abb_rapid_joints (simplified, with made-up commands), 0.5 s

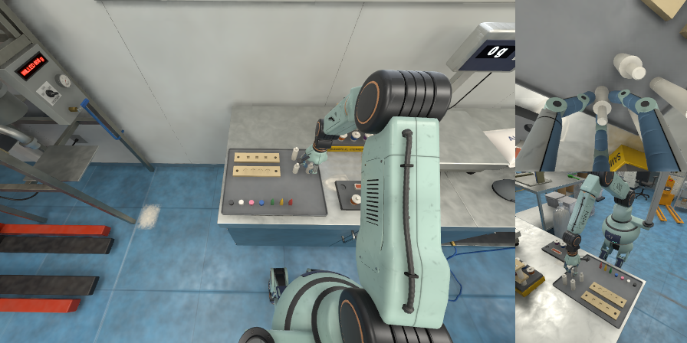R joints 2 48 94 1 31 -4, 517 -22 47, 0 0 -100, 100 2 0, 23, tips 0 -19 147, 18 11 147, -17 10 147. Torso joints 286. Base. Camera 40 212 782, 52 2 -85, 3 -100 0
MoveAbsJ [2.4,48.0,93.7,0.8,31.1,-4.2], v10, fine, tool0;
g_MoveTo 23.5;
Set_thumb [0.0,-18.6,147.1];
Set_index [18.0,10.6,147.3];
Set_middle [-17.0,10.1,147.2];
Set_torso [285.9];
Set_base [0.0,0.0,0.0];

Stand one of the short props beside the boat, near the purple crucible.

MoveAbsJ [2.6,46.4,94.3,0.9,32.1,-4.5], v30, fine, tool0;
g_MoveTo 6.8;
Set_thumb [0.0,-10.3,143.8];
Set_index [8.8,5.2,142.7];
Set_middle [-9.6,5.1,142.7];
